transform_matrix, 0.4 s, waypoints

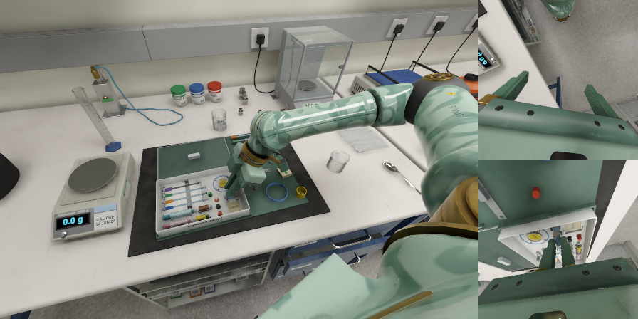R 426 -191 55, 14 45 -88, -96 29 -1, 12. L 342 382 237, 0 -1 -100, -57 82 0, 110. Base. Camera 149 -43 507, 57 -37 -73, -54 -84 0
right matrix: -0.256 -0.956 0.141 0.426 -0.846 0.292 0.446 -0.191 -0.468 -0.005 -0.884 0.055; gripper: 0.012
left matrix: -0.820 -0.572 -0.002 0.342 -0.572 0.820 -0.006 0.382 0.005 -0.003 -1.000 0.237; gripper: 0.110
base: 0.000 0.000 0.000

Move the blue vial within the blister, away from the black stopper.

right matrix: -0.261 -0.954 0.149 0.426 -0.841 0.300 0.451 -0.191 -0.474 -0.007 -0.880 0.044; gripper: 0.008
left matrix: -0.820 -0.572 -0.002 0.342 -0.572 0.820 -0.005 0.382 0.005 -0.003 -1.000 0.237
